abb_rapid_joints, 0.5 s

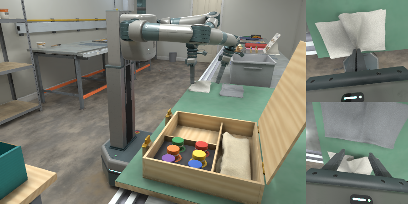R joints 90 11 -99 79 -76 87 -115, 597 6 63, -23 -1 -97, 4 -100 0, 86. L joints 100 12 -115 125 -99 67 -65, 428 4 34, 7 0 -100, 2 -100 0, 3. Torso joints 667. Base. Camera 688 -1529 447, -32 88 -35, 94 34 1
T_ROB_R: MoveAbsJ [90.0,10.9,-98.8,79.1,-76.5,86.8,-115.2], vmax, fine, tool0;
T_ROB_R: g_MoveTo 86.1;
T_ROB_L: MoveAbsJ [100.3,11.9,-114.9,125.3,-99.0,67.4,-64.8], vmax, fine, tool0;
T_ROB_L: g_MoveTo 2.8;
Set_torso [667.4];
Set_base [0.0,0.0,0.0];

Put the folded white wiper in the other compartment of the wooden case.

T_ROB_R: MoveAbsJ [88.5,11.3,-99.3,86.0,-76.9,85.8,-111.5], vmax, fine, tool0;
T_ROB_R: g_MoveTo 89.9;
T_ROB_L: g_MoveTo 0.7;
Set_base [0.1,0.0,0.0];
